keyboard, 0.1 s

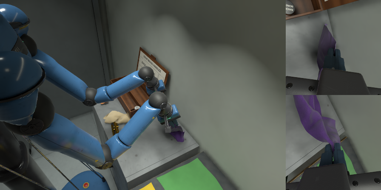R 155 672 575, 42 88 23, 88 -46 10, 7. L 111 672 769, 43 87 24, 90 -44 1, 2. Base. Camera 880, 0 65 76, 100 0 0

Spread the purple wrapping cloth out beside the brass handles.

R> d8 r7 w5 k1 q2 l1 L> d1 r7 w3 k1 q2 l1 x2
